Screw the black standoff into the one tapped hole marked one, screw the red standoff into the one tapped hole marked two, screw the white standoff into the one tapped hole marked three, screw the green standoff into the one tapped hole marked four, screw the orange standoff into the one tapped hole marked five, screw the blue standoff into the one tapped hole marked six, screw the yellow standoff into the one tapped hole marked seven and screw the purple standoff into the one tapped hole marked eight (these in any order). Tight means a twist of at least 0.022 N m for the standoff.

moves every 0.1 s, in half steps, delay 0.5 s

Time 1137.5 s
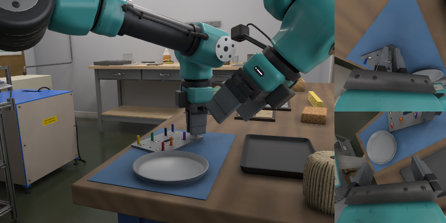C513 R524532373439573531561519577094 L514553421500600501538500407013

L500500500500398500500
L500500500500396500500
L500500500500400500500
L500500500500422500500
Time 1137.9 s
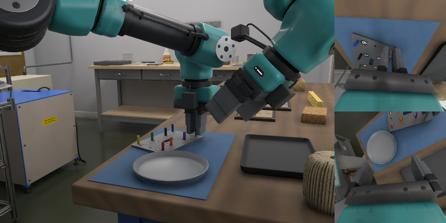C513 R524532373439573531561519577094 L514553421500600501592500462013

L500500500500448500500
L500500500500472500500
hold
hold
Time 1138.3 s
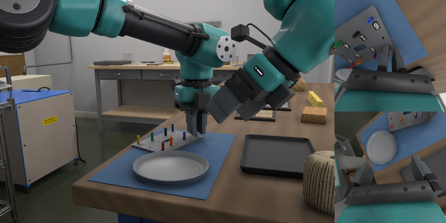C513 R524532373439573531561519577094 L514553421500600500593500537013

L500500500500500500496
hold
L500500500500500500496
L500500500500502500497
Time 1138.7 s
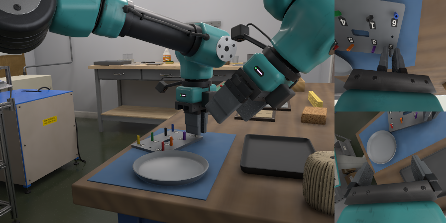C513 R524532373439573531561519577094 L514553421500600500569500572013

hold
hold
hold
L500500500500500500497
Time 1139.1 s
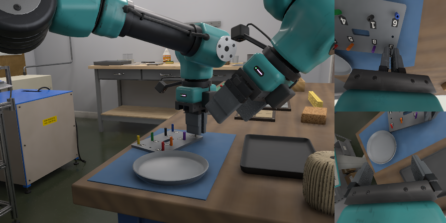C513 R524532373439573531561519577094 L514553421500600500568500574008

hold
hold
L500502500500516500504
L500502500500536500500
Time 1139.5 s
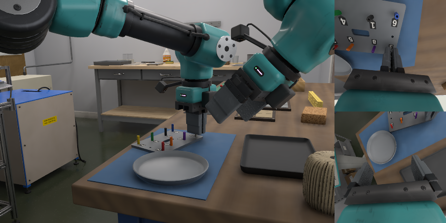C513 R524532373439573531561519577094 L514553421500600500568500573005

L500502500500558500500
L500502500500576500500
L500502500500580500500
L500502500500580500500
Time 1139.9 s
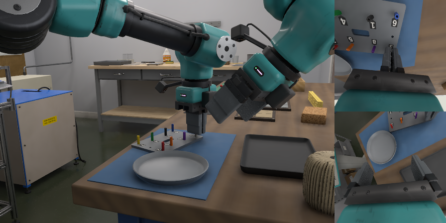C513 R524532373439573531561519577094 L514553421500600500568500573004

L500502500500582500500
L500502500500584500500
L500502500500582500500
L500502500498580501500
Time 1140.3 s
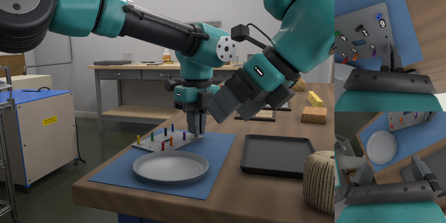C513 R524532373439573531561519577094 L514553421500600500592500539004

L500502500498584501500
L500502500500584500500
L500502500500582500500
L500502500500580500500
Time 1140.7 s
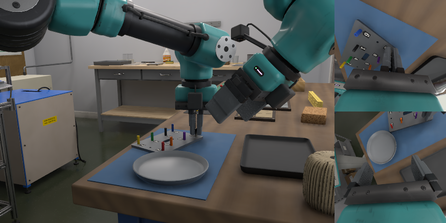C513 R524532373439573531561519577094 L514553421500600501597500477004

L500502500500564500500
L500502500500548500500
L500502500500544500500
L500500500500488500500
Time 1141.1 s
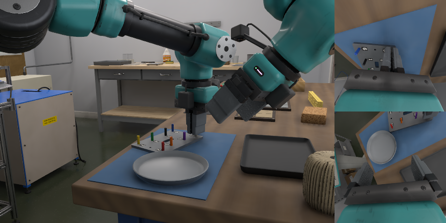C513 R524532373439573531561519577094 L514553421500600500566500425004

hold
hold
hold
hold
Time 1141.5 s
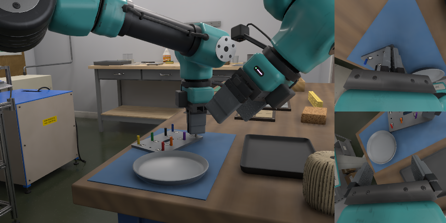C513 R524532373439573531561519577094 L514553421500600500522500403005

L500500500500510500500
L500502500500518500500
L500502500500520500500
L500502500500520500500
L500502500500512500500
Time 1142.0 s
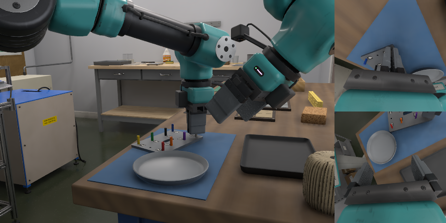C513 R524532373439573531561519577094 L514553421500600500527500404004

hold
hold
L500502500500510500500
L500502500500518500500
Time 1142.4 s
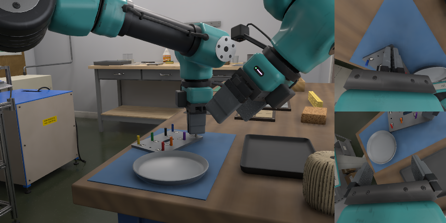C513 R524532373439573531561519577094 L514553421500600500517500401005

L500502500500522500500
L500502500500520500500
L500502500500512500500
hold
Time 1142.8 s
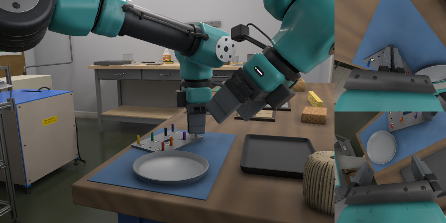C513 R524532373439573531561519577094 L514553421500600500512500401005

hold
L500502500500500500510
L500502500500500500508
hold
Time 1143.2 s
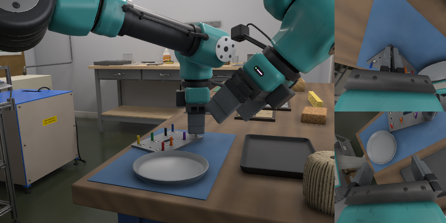C513 R524532373439573531561519577094 L514553421500600500498500400005

hold
L500498500
L500488500
L500474500
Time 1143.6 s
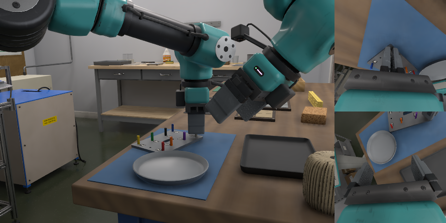C513 R524532373439573531561519577094 L514553421500600500496500400005

L498464501500502500500
L496460500502506499500
L485466501506516498500
L470478501509530495540
